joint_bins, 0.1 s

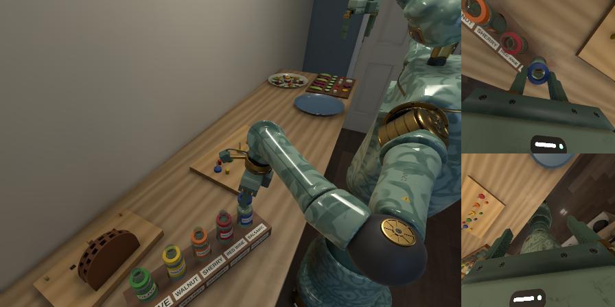R joints 164 57 -115 107 -106 148 -156, 309 -302 462, 0 0 -100, -56 -83 0, 110. L joints 131 94 -124 127 -134 105 17, 356 438 159, 19 9 -98, 28 -96 -3, 40. Torso joints 382. Base. Camera 131 814 653, 47 -64 -61, -82 -58 -2

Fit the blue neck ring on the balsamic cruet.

128 128 128 128 128 128 128 255 128 128 128 128 128 128 128 70 128 128 128 128
